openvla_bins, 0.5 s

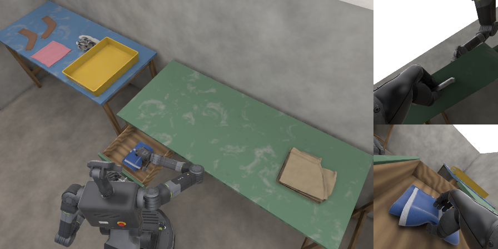R -339 241 1953, -27 34 90, -75 -66 3, 46, tips 15 16 124, 21 78 125, 4 78 126, -12 78 122, -28 80 109. L -479 368 1881, 72 -36 60, -20 72 67, 0, tips 15 -39 123, 22 -49 125, 5 -44 121, -12 -47 121, -27 -46 108. Base. Camera 2458, -6 -55 -83

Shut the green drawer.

130 114 101 113 149 124 123 128 128 128 128 128 128 128 128 128 128 128 128 128 128 128 128 128 128 128 128 128 0 128 128 128 128 128 128 128 128 128 128 128 128 128 128 128 128 128 128
